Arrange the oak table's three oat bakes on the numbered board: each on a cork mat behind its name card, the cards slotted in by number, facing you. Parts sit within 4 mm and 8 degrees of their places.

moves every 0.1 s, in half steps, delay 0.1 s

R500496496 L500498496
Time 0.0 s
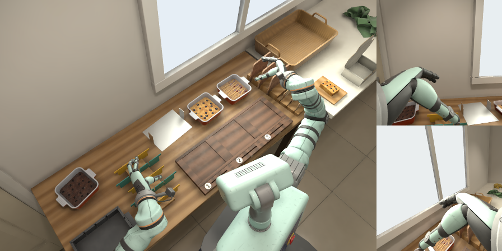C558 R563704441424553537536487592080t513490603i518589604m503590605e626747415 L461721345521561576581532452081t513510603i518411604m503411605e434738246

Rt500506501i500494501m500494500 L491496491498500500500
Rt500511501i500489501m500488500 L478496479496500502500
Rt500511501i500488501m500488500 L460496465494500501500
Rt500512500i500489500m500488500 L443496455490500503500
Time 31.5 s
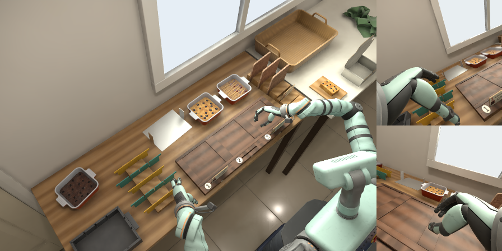C558 R576775429453584471435490576023t512521604i518558606m503557605e679768437 L493745334524588541564518425081t513510603i518411604m503411605e523757246

R569494581498498500500
R567494580498498500500
R567494580500498498500
R567494582
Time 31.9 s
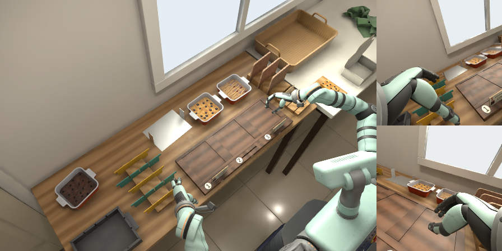C558 R591774447454583470434490574023t512521604i518558606m503557605e695767435 L494745334524588541564518425081t513510603i518411604m503411605e523757246

R567494580500498500500
R567496578500498500500
R567498578
R565498578500498498500
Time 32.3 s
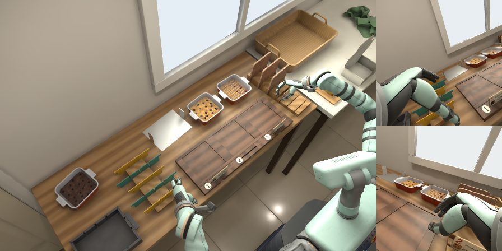C558 R606774466454583469433491574023t512521604i518558606m503557605e704767432 L494745335524588541564518425081t513510603i518411604m503411605e523757246

R560502574
R555508565500498500500
R544514550
R528516532
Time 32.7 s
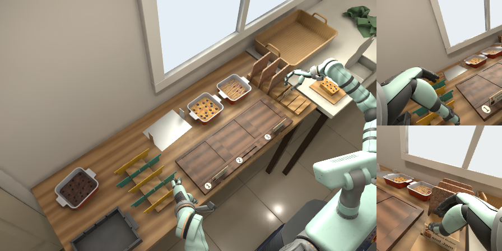C558 R619775482455583467431491572023t512521604i518558606m503557605e704768432 L494745335524588541564517425081t513510603i518411604m503411605e523757246

R514514514
R506504503
hold
hold
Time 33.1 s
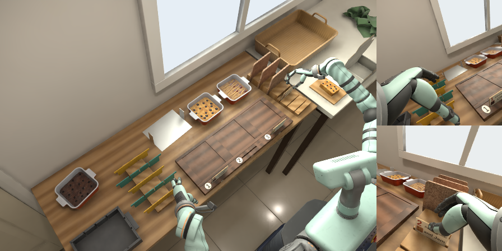C558 R622778485455583467432491572023t512521604i518558606m503557605e704769432 L494745335524588541564517425081t513510603i518411604m503411605e523757246

R500498498
hold
hold
R500498496
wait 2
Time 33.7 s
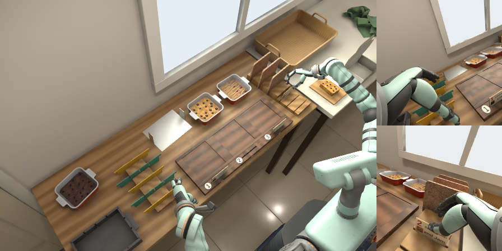C558 R621778485455583468432491572023t512521604i518558606m503557605e704769432 L494745335524588541564517425081t513510603i518411604m503411605e523757246

R500496498
hold
R502500498
R502512496
R500522496502500498500t500503500i500497500m500497500
